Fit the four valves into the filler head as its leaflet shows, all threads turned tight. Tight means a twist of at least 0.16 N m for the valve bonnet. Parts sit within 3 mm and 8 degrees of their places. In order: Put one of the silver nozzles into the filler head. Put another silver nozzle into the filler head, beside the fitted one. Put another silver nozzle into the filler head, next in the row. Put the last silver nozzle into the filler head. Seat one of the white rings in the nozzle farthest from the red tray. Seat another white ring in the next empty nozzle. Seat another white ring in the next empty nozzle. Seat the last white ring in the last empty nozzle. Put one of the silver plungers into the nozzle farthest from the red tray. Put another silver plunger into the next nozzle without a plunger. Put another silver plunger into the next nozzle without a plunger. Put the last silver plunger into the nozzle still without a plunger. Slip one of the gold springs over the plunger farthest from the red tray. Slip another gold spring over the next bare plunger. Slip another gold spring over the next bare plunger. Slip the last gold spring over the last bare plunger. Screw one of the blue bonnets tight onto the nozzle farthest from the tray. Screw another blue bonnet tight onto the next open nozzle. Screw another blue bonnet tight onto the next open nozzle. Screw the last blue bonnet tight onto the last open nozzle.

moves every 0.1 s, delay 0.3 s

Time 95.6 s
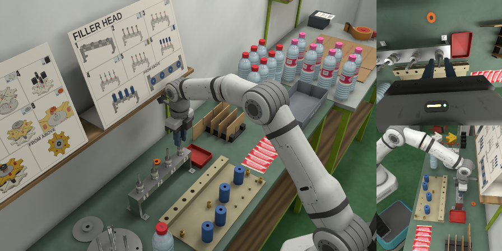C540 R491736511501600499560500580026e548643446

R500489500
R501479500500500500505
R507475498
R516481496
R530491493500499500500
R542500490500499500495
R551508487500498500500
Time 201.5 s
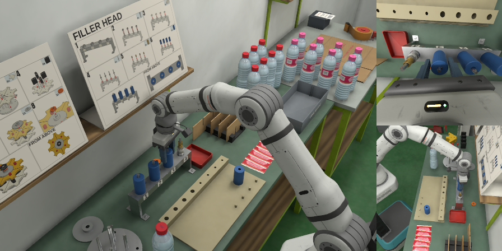C540 R480740496501600500452500413047e543642439

R500500500500462500500
R500500500500444500500
R500500500500437500500
R500500500500435500500
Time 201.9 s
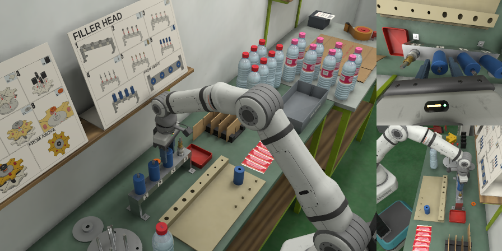C540 R480740496500600500463500407047e543642439

R500500500500435500500
R500499500500435500500
R500499500500435500500
R500500500500435500500
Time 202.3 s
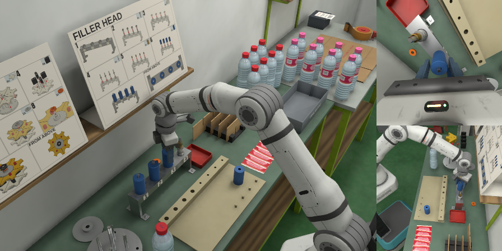C540 R480740496500600500547500412047e543642439

R500500500500436500500
R500500500500436500500
R501499500500436499500
R501500500500435499500
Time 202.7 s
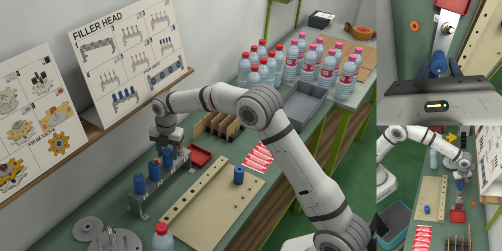C540 R480740496500600500598500482047e543642439

R500500500500435500500
R500500500499435500500
R500499500500435500500
R500500500500435500500
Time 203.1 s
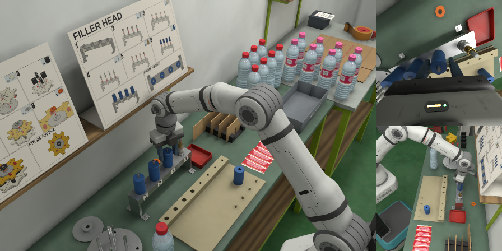C540 R480740496501600500576500565047e543642439

R500500499500436500500
R500500500500436500500
R500500500500435500500
R500500500500435500500
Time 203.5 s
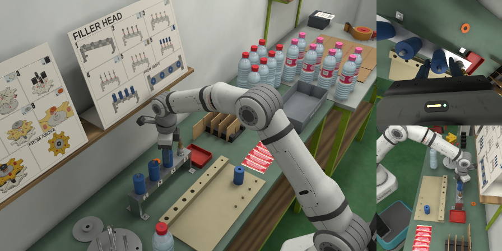C540 R480740496501600499497501600047e543642439

R500500500500435500500
R500499500500436500500
R500499500500436500500
R500500500500435500500
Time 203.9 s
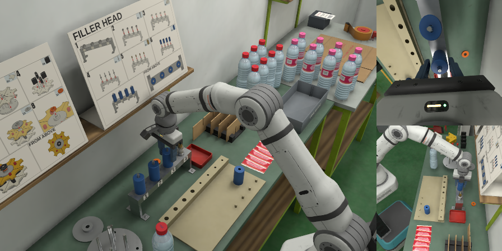C540 R480740496501600499420501560047e543642439

R500500500500435500500
R500500500500449500500
R500499500500473500500
R501500500500492500460
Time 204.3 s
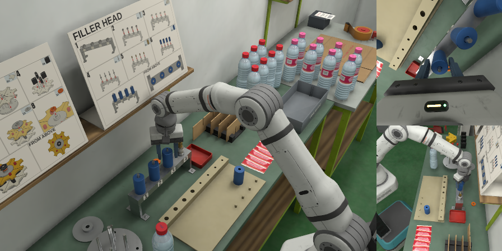C540 R480740496501600500403501475047e543643439

R500500500500499500460
R500500500500500500460
R500500500500500500460
R501500500500500500463
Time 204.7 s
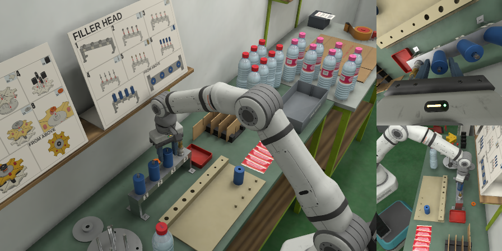C540 R480740496501600500418501443047e543642439

hold
R501500500500514500500
R501500500500538500500
R501500500500557500500
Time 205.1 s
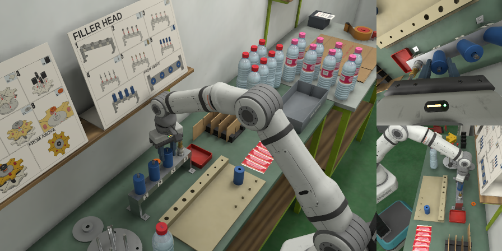C540 R480740496501600500418501443037e543642439

R501500500500564500500
R501500500500565500500
R501500501500565500500
R502500501500566500500
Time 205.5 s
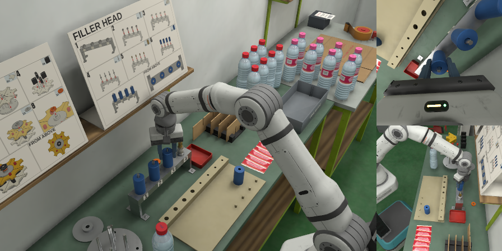C540 R480740496501600500400501493037e543642439

R502500500500566500500
R502500500500566500500
R502500500500566500500
R502500500500566500500
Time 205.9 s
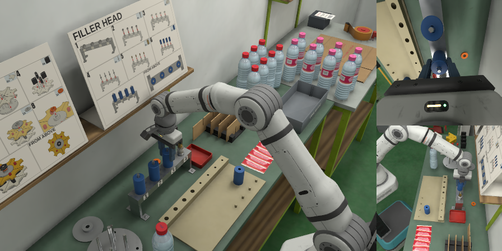C540 R480740496501600499432501573037e542643439

R502500500500565499500
R502500500500565499500
R502500500500566499500
R502500500500566499500
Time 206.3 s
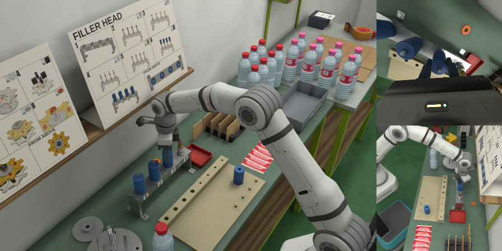C540 R480740496500600499504501600037e543643439

R502500499500566499500
R502500499500565499500
R502500499500565499500
R502500499500566499500
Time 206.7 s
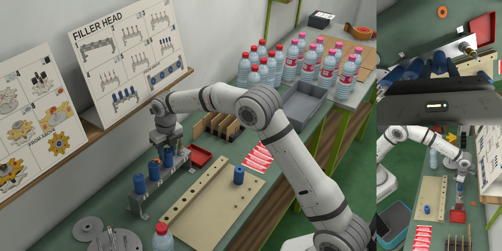C540 R480740496500600499587500550037e543643439

R502500499500566499500
R501500499500566499500
R501500499499565500500
R501500499499565500500
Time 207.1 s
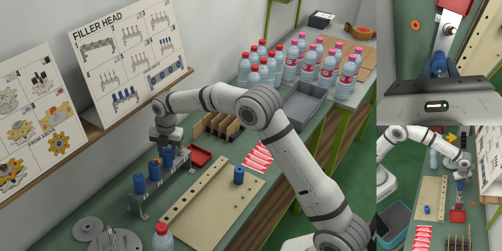C540 R480740496500600500593500463037e543642439

R501500499499565500500
R501500499500565500500
R501500500500565500500
R501500500499552500500
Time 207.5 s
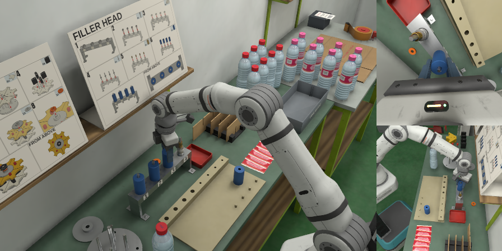C540 R480740496500600500529500404037e543642439

R501500500499528500500
hold
hold
hold
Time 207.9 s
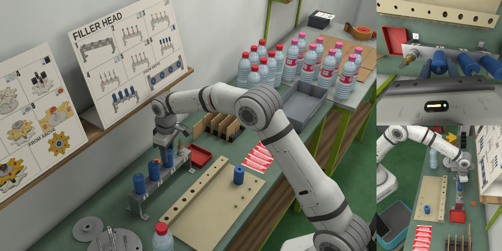C540 R480740496501600500453500412037e543642439

R501500500500500500510
hold
hold
hold
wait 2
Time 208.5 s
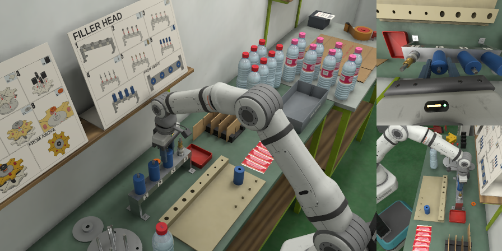C540 R480740496501600500451500413038e543642439

R500500500500486500500
R500500500500462500500
R500500500500443500500
R500499500500436500500
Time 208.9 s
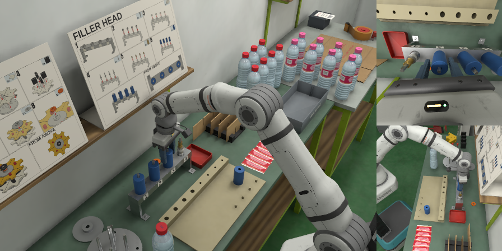C540 R480740496501600500452500412047e543642439

R500499500499436500500
R500500500499436500500
R500500500500435500500
R500500500500435500500
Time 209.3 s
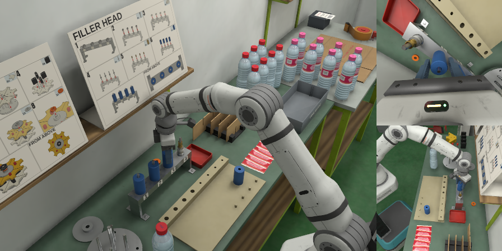C540 R480740496501600500526500403047e543642439

R500499500500435500500
R500500500500435500500
R500500500500435500500
R500500500500435500500
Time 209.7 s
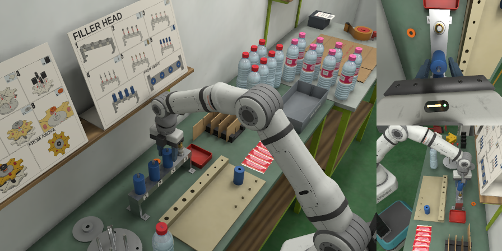C540 R480740496501600500591499459047e543642439

R500500500500435500500
R500500500500435500500
R500500500500435500500
R500500500500435500500
